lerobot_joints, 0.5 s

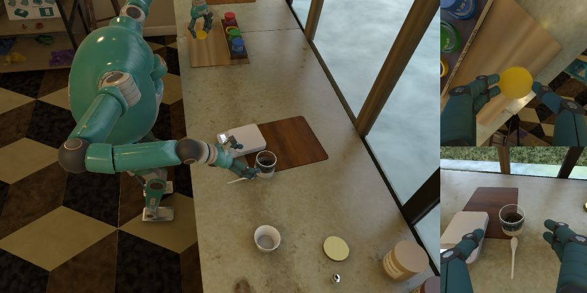R joints 119 132 -112 118 -69 29 -108, 447 -483 125, 80 22 -56, 28 -96 2, 101, tips 0 -60 146, 12 59 147, -12 59 147. L joints 82 94 -46 128 -71 98 -85, 347 301 113, 3 2 -100, -80 -60 -4, 51, tips 0 38 145, 12 -31 147, -12 -29 147. Torso joints 464. Base. Camera 283 -1107 983, 7 62 -78, 99 -10 1
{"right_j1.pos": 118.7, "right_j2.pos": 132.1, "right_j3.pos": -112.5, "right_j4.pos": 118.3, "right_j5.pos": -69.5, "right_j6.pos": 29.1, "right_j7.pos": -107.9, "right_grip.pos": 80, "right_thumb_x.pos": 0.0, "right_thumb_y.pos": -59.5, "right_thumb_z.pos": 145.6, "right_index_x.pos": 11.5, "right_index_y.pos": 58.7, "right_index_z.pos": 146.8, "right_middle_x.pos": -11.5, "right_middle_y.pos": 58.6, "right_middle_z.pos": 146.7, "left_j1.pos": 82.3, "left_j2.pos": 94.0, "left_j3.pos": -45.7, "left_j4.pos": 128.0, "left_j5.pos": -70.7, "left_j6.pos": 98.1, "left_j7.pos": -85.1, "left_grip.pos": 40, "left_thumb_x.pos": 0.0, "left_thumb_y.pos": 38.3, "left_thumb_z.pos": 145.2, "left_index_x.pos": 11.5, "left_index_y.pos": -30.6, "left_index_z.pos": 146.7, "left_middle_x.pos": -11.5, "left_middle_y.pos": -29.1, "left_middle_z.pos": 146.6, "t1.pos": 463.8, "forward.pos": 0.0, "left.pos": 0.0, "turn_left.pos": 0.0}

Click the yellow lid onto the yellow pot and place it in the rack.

{"right_j1.pos": 118.5, "right_j2.pos": 131.8, "right_j3.pos": -112.9, "right_j4.pos": 118.2, "right_j5.pos": -69.5, "right_j6.pos": 28.8, "right_j7.pos": -108.0, "right_grip.pos": 81, "right_thumb_x.pos": 0.0, "right_thumb_y.pos": -60.5, "right_thumb_z.pos": 145.5, "right_index_x.pos": 11.5, "right_index_y.pos": 58.4, "right_index_z.pos": 146.5, "right_middle_x.pos": -11.5, "right_middle_y.pos": 59.0, "right_middle_z.pos": 146.6, "left_j1.pos": 80.8, "left_j2.pos": 82.2, "left_j3.pos": -52.3, "left_j4.pos": 136.9, "left_j5.pos": -79.9, "left_j6.pos": 93.1, "left_j7.pos": -68.0, "left_grip.pos": 28, "left_thumb_x.pos": 0.0, "left_thumb_y.pos": 28.3, "left_thumb_z.pos": 143.9, "left_index_x.pos": 11.5, "left_index_y.pos": -21.0, "left_index_z.pos": 144.7, "left_middle_x.pos": -11.5, "left_middle_y.pos": -22.1, "left_middle_z.pos": 145.5, "t1.pos": 465.1, "forward.pos": 0.1, "left.pos": 0.2, "turn_left.pos": 0.0}
